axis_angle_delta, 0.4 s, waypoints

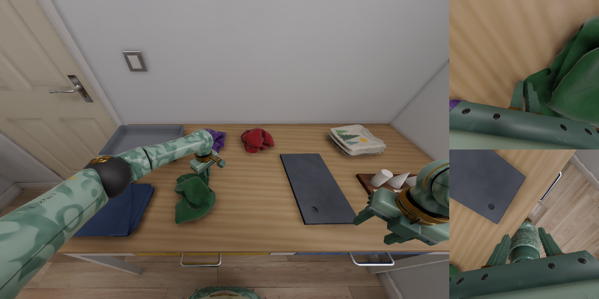R 275 -381 170, -1 0 -100, -66 -75 0, 57. L 555 82 14, 0 0 -100, -71 71 0, 7. Base. Head 0 46. Camera 146 0 598, 70 0 -72, 0 -100 0

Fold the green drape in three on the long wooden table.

right position: 0.0 0.0 0.0
left position: 0.0 0.1 -0.3; rotation: 0.99 0.08 0.15 0.1; gripper: 0.5
base: 0.0 0.0 0.0
